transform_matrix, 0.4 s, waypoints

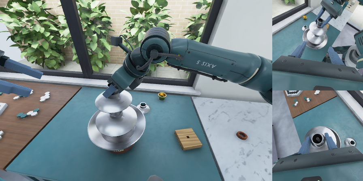R 412 140 302, 17 64 -75, 97 -25 0, 48. L 318 312 374, 36 -69 -63, -89 -46 0, 76. Base. Head 8 36. Camera 116 13 524, 80 12 -59, 14 -99 0
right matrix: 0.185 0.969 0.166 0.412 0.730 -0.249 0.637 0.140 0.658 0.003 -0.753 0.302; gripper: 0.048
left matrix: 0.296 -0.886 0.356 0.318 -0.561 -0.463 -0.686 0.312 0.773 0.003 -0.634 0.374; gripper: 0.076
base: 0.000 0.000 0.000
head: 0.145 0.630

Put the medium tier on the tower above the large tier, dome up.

right matrix: 0.185 0.969 0.167 0.412 0.730 -0.249 0.636 0.139 0.658 0.004 -0.753 0.269; gripper: 0.038
head: 0.144 0.628
